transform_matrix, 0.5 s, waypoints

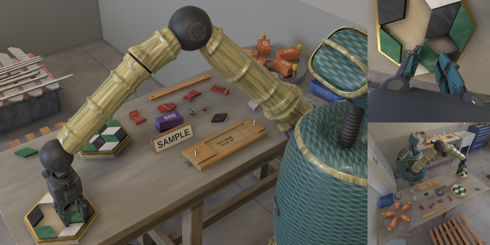R 803 -13 49, -1 0 -100, -83 -56 1, 42. Base. Camera 506 830 1039, -3 -79 -62, -100 4 0
matrix: 0.560 -0.828 -0.009 0.803 -0.828 -0.560 -0.003 -0.013 -0.003 0.009 -1.000 0.049; gripper: 0.042
base: 0.000 0.000 0.000

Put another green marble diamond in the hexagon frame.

matrix: 0.560 -0.828 -0.010 0.802 -0.828 -0.560 -0.003 -0.013 -0.003 0.010 -1.000 0.050; gripper: 0.052
